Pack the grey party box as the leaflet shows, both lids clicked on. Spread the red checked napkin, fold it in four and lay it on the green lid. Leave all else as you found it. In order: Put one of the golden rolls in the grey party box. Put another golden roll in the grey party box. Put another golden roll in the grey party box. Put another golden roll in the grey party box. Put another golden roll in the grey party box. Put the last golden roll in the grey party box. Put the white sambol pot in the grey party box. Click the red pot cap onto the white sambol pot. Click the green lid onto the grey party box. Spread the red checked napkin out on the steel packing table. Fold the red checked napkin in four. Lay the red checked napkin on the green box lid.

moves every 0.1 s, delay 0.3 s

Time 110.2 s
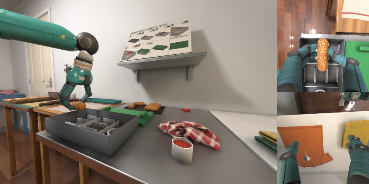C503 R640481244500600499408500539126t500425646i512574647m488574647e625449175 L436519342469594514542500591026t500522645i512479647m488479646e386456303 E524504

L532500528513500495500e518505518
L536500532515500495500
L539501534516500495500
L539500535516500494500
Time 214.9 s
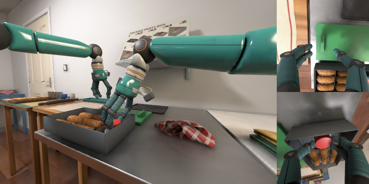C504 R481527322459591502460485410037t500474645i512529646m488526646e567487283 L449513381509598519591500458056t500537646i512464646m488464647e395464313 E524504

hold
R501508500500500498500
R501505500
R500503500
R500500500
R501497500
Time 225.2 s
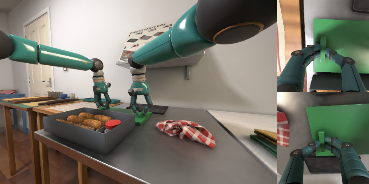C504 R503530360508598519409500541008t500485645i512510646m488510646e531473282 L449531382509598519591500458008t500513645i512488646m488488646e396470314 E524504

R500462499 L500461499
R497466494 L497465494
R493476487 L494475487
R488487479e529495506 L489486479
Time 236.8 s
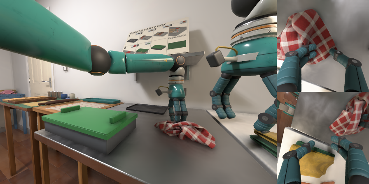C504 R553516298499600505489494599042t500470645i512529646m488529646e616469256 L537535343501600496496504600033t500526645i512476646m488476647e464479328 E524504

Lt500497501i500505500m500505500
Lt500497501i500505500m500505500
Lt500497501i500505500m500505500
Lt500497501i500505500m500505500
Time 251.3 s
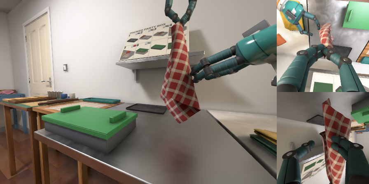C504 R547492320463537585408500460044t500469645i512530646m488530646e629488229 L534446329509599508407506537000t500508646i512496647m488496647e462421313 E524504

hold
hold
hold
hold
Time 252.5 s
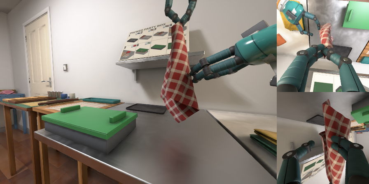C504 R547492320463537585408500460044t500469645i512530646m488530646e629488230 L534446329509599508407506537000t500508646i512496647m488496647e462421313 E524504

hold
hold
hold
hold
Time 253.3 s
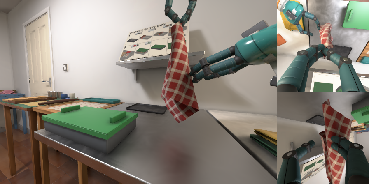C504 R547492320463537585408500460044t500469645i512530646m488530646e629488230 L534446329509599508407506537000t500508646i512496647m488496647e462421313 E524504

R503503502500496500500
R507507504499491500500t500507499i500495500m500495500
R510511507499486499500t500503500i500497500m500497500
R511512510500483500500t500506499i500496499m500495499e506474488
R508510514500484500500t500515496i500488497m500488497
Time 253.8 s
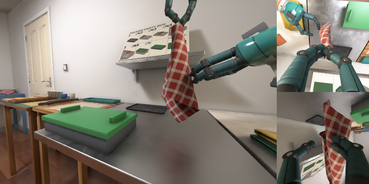C504 R548493320460537583410500456043t500469645i512530646m488530646e629488229 L534446329509599508407506537000t500508646i512496647m488496647e462421313 E524504

R504507516500486500500t500503500i500498500m500498500
R498505517501486500500t500497501i500501501m500502501e495502516
R494504519501486500500i500505502e492519521
R490503517500488500500m500503501e489522524
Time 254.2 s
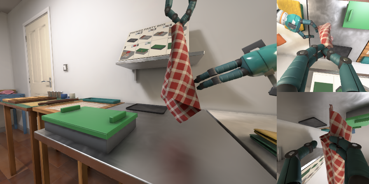C504 R551497325442538572422500437024t500480643i512522645m488521645e632479224 L534446330509599508407506537000t500508646i512496647m488496647e462421313 E524504

R487501515500491500500e489515523
R487498513500494500500
R490496512
R493493512
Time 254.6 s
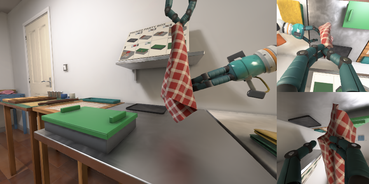C504 R548499332430538561435500424034t500474645i512525646m488525646e628483233 L534446330509599508407506537000t500508646i512496647m488496647e462421313 E524504

R494493511500500500500
R495494508
R497497504
hold
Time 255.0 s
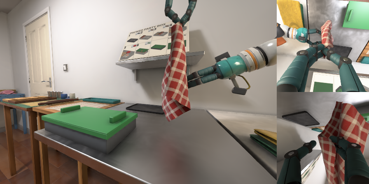C504 R544497338428538558438500422034t500474645i512525646m488525647e625485240 L534446329509599508407506537000t500508646i512496647m488496647e462421313 E524504

hold
hold
hold
hold
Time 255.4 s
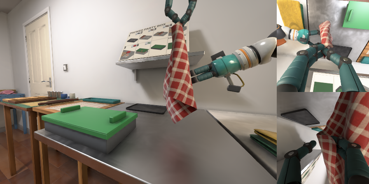C504 R543496339428538558438500422034t500474645i512525646m488525647e623485243 L534446329509599508407506537000t500508646i512496647m488496647e462421313 E524504

hold
hold
hold
hold
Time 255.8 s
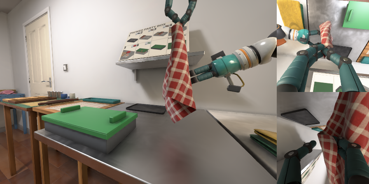C504 R543496339428538558438500422034t500474645i512525646m488525647e623485243 L534446329509599508407506537000t500508646i512496647m488496647e462421313 E524504

hold
hold
hold
hold
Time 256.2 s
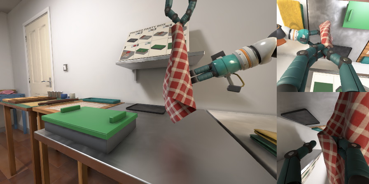C504 R543496339428538558438500422034t500474645i512525646m488525647e623485243 L534446329509599508407506537000t500508646i512496647m488496647e462421313 E524504

R498500496t500501500i500499500m500498500
R497500493t500504500i500495500m500495500
R498500494
Rt500504500i500495500m500495500
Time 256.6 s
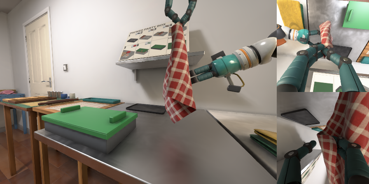C504 R543496339428538558438500422034t500474645i512525646m488525647e623485243 L534446330509599508407506537000t500508646i512496647m488496647e462421313 E524504

Rt500504500i500495500m500495500
Rt500504500i500495500m500495500
Rt500504500i500495500m500495500
Rt500504500i500495500m500495500
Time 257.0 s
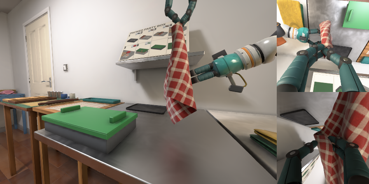C504 R542496337428538558437500422025t500478645i512520646m488520647e624485241 L534446330509599508407506537000t500508646i512496647m488496647e462422313 E524504

Rt500504500i500495500m500495500
Rt500504500i500495500m500495500
Rt500504500i500495500m500495500
Rt500504501i500495500m500495500
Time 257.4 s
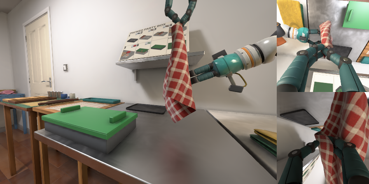C504 R542496337428538558438500422015t500483645i512515647m488515647e624485241 L534446329509599508407506537000t500508646i512496647m488496647e462422313 E524504

Rt500504501i500495500m500495500
Rt500504500i500495500m500495500
Rt500505500i500495500m500495500
Rt500506500i500495500m500495500
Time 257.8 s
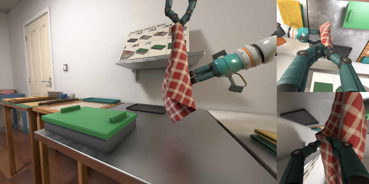C504 R542496337428538558438500422005t500487645i512509647m488509647e624485241 L534446329509599508407506537000t500508646i512496647m488496647e462421313 E524504

Ri500495500m500495500
Rt500506500i500495500m500495500
Rt500503499i500498499m500497499
Rt500509496i500493497m500493497
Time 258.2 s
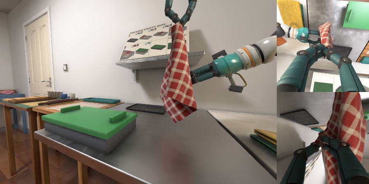C504 R542496337428538558438500422000t500492646i512504647m488505647e624485241 L534446329509599508407506537000t500508646i512496647m488496647e462421313 E524504

Rt500514493i500489494m500488494
Rt500517492i500486494m500486494
hold
hold
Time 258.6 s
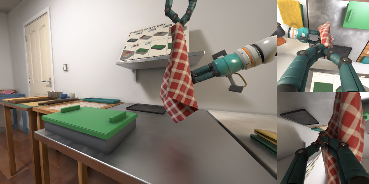C504 R542496337428538558438500422000t500493647i512504648m488504648e624485241 L534446329509599508407506537000t500508646i512496647m488496647e462421313 E524504

R500500499 L499500499
R500499494498499497500m500487493 L494502496501504501500
R501496486496498493500 L488504493501509501500
R502492476494497489500 L479507487501514501500
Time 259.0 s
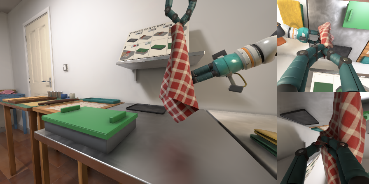C504 R542496337428538558438500422000t500493647i512503648m488503648e624485241 L534446329509599508407506537000t500508646i512496647m488496647e462421313 E524504

R503491467491496485500e506466492 L472510483501519502500
R503489461489495482500e504462493 L467511479502523502500
R503488458488495481500e502462493 L466512478502524502500
R502487456487495481500e498466498 L467514478501525503500
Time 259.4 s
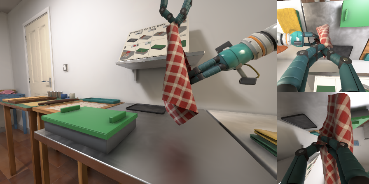C504 R543494329431550553440502420000t500494646i512503648m488504648e626479240 L527449325509599508414504551000t500508646i512496647m488496647e456422315 E524504

R501485456487494480500e495468502 L469515478501525503500e469508503
R498483456487494480500 L471519477500525503500e472509502
R494478456488495481500 L472519475499524504500
R491478456488495482500 L475523475497524505500
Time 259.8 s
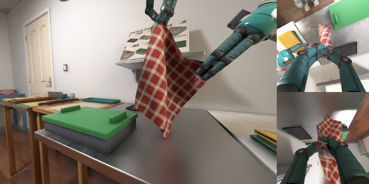C504 R544490311446575537447504415000t500494646i512502648m488504648e627463237 L513455316509599508438499579000t500508646i512496647m488496647e441426317 E524504

R489477457489495483500 L477523475497524505500
R489478460489495484500e480469516 L479523476497523504500
R490479464490495485500e479469514 L481521478498521504500
R492484472492496488500 L486517483498517503500
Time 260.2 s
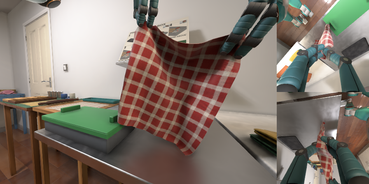C504 R543481292467592520454503411000t500494646i512502647m488504648e623450240 L502463305506600504471498596000t500508646i512497647m488496647e431430318 E524504

R494489481495498492500 L491512488498512502500
R498495491497499496500 L495506494
R499498497
L500499501500500501500
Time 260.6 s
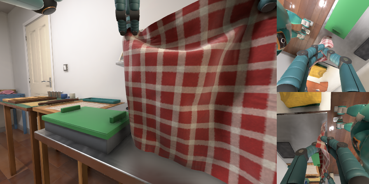C504 R540473277486599508459501409000t500494646i512502647m488504648e615438246 L494472296501600501499499600000t500508646i512497647m488496647e426434319 E524504

L501499501
hold
hold
hold
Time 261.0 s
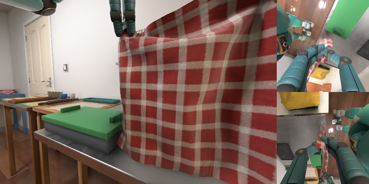C504 R539472276488599506460500408000t500494646i512502647m488504648e613436247 L493472295500600500502500600000t500508646i512497647m488496647e425435320 E524504

hold
hold
hold
hold
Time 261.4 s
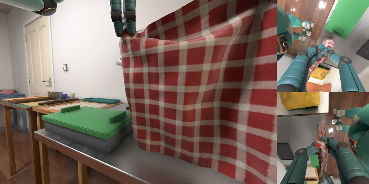C504 R539472276488599506460500408000t500494646i512502647m488504648e613436247 L493472295500600500502500600000t500508646i512497647m488496647e426434320 E524504

hold
hold
hold
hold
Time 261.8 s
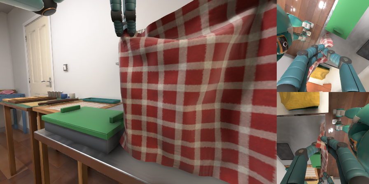C504 R539472276488599506460500408000t500494646i512502647m488504648e613436247 L494472295500600500502500600000t500508646i512497647m488496647e426434320 E524504

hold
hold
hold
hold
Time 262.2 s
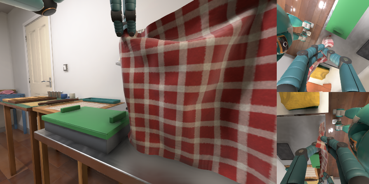C504 R539472276488599506460500408000t500494646i512502647m488504648e613436247 L494472295500600500502500600000t500508646i512497647m488496647e426434320 E524504

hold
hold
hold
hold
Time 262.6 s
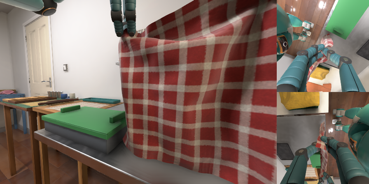C504 R539472276488599506460500408000t500494646i512502647m488504648e613436247 L494472295500600500502500600000t500508646i512497647m488496647e426434320 E524504

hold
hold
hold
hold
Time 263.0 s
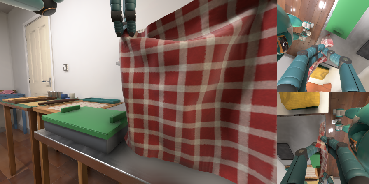C504 R539472276488599506460500408000t500494646i512502647m488504648e613436247 L494472295500600500502500600000t500508646i512497647m488496647e426434320 E524504

R504507504498500498500 L501507504499499500500
R508515508495500496500 L503515510498497500500
R512524515493500493500 L506525518496495500500
R515530520493499492500 L509530524496494499500
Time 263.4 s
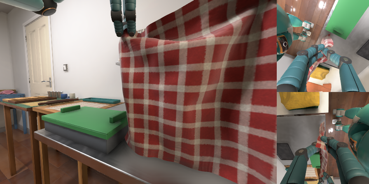C504 R539473276488599506460500408000t500494646i512502647m488504648e613436247 L494473295500600500502500600000t500508646i512497647m488496647e426434320 E524504

R515532525495500495500 L510532527498493500500
R514530527498500498500e501516508 L512531528500493500500
R513529527e502514505 L513530528500493500500
R513529527 L512529528500493500500
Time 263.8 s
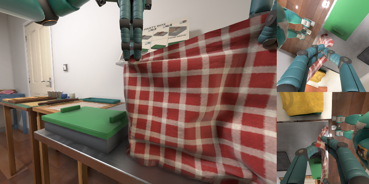C504 R545484283497600496460495408000t500494646i512502647m488504648e611441252 L496484304501600495494505600000t500508646i512497647m488496647e425441322 E524504

R513530528 L512529528500494500500
R513529529 L512529529501494499500
R513528529 L512529529501494500500e507513505
R513527529 L513528529501494500500e511512505
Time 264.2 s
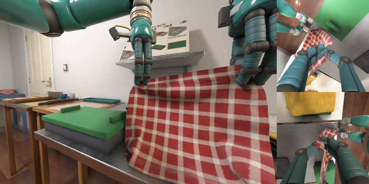C504 R550496295498600495460494408000t500494646i512502647m488504648e612448255 L502497316501600494484506598000t500508646i512497647m488496647e427448325 E524504

R513526530 L514526530500494500500e512512505
R514525531 L513525531500494500500
R514524532 L513525532501495500500
R515523532 L514524532501495499500
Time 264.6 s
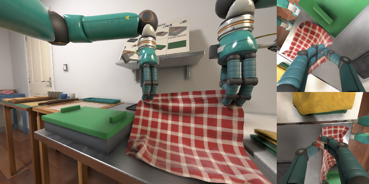C504 R556508307498600495460494408000t500494646i512502647m488504648e611456259 L507509328501600495475505597000t500508646i512497647m488496647e431454328 E524504

R515522532 L514523532501495499500
R515521532e487510513 L514522532501496500500
R513521530e487509511 L513523529500497500500
R511520525e487509511 L511522525500497500500
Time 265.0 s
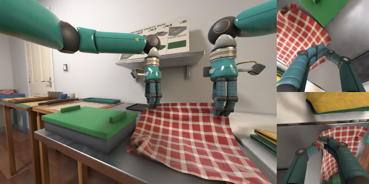C504 R562519321498600495460494408000t500494646i512502647m488504648e607463264 L513519342502600495468506594000t500508646i512497647m488496647e438460330 E524504

R508519518 L508519518
R506515512 L505515512
R503508506 L502509506
R501502502
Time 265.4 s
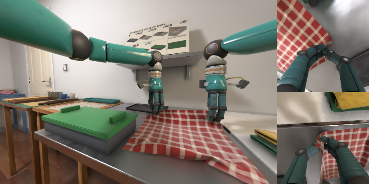C504 R567528333498600495460494408000t500494646i512502647m488504648e601468269 L518529354502600494463506593000t500508646i512497647m488496647e446466331 E524504

L500500500
hold
hold
Rt500515493i500489495m500487494 Lt500489495i500508496m500509496
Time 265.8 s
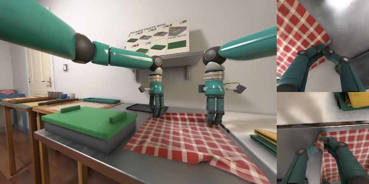C504 R568531335498600495460495408000t500494646i512502647m488504648e599470270 L519532356502600495463506593000t500508646i512497647m488496647e449468331 E524504

Rt500504496i500500497m500498497 Lt500498498i500499498m500500498
Rt500487499i500517500m500515499 Lt500513500i500484500m500484500
Rt500477499i500522499m500519498 Lt500522500i500479499m500480499
Rt500475500i500522500m500525499 Lt500523500i500479500m500479499
Rt500484500i500518500m500518500 Li500484500m500484500
Rm500510500 Lt500506500
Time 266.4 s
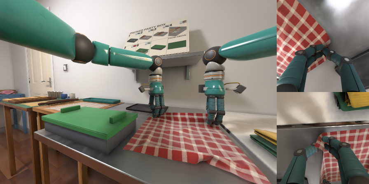C504 R568531335498600495460495408002t500489645i512508646m488509647e600470270 L519532356502600495463505593005t500512645i512490647m488490647e449468331 E524504

Ri500506500
Ri500502500
R501500502501500500500 L500500501501500499500
R501500503502500499500 L499500503502500499500
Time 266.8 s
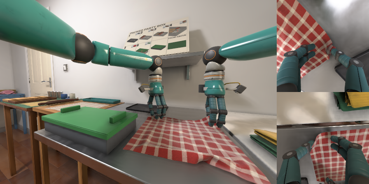C504 R568531335498600495460495408043t500469645i512529647m488529646e600470270 L519532356502600495463505593043t500531645i512472647m488471647e449468331 E524504

R502499505503500498500 L497499505503500499500
R503498506504500498500 L497498507504500498500
R503497507505500498500 L497497508506500498500
R503495506506500498500 L497495506506500497500
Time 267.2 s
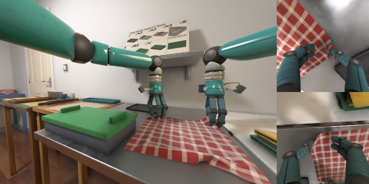C504 R568531336499600497460497408044t500469645i512530647m488530646e600470270 L519532357503600497463504593044t500531646i512471647m488470647e448468331 E524504

R502491503505500498500 L498487503505500498500
R500487500503500498500 L498481499504502498500
R498482496502500499500 L497479492503507499500
R495479491502500500500 L495481484501513501500
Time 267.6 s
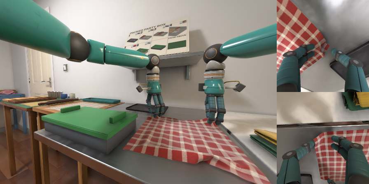C504 R570529339502600505460505408044t500469645i512530647m488530646e601469270 L518530360507600505463498593044t500531646i512471647m488470647e444467331 E524504

R491484481500500500500 L493486476499520503500
R487491471497500501500e510491491 L491492470497525504500
R485495465495500502500 L490496468496528504500
R484496464494500503500 L490496468496528504500
